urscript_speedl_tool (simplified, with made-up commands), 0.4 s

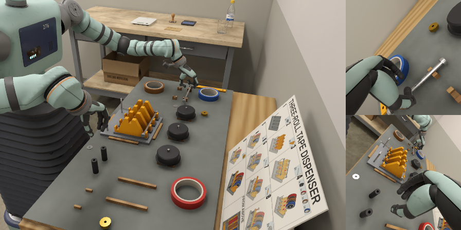R -194 451 607, 0 100 -1, 54 1 84, 22, tips 12 22 105, 20 56 105, 5 56 105. L 101 566 1120, 0 100 0, -97 0 25, 11, tips 14 -23 91, 15 -56 92, 5 -36 62. Base. Camera 621, 3 54 84, 100 -5 0

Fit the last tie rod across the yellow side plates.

right: speedl(in_tool([0.000, 0.000, 0.000, 0.00, 0.00, 0.00]), a=5)
right: rq_move(188)
right: set_thumb([0.000, 0.000, 0.000])
right: set_index([0.000, 0.000, 0.000])
right: set_middle([0.000, 0.000, 0.000])
left: speedl(in_tool([0.005, -0.002, 0.002, 0.00, 0.00, 0.00]), a=5)
left: rq_move(221)
left: set_thumb([0.000, 0.000, 0.000])
left: set_index([0.000, 0.000, 0.000])
left: set_middle([0.000, 0.000, 0.000])
set_base([0.000, 0.000, 0.000])
